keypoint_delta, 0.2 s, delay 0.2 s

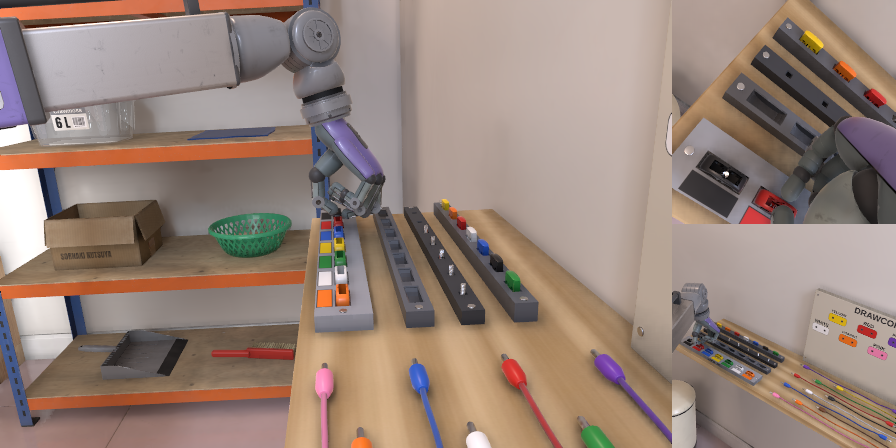R -9 190 680, -39 92 0, 92 39 -7, 0, tips 18 37 104, 19 58 103, 7 35 83, -8 30 75, -18 31 67. Base. Camera 212, -1 28 96, 100 5 0

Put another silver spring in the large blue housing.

R506493496500500502500500501t500500500i500500500m499501503r500501503l501500502 B500500500
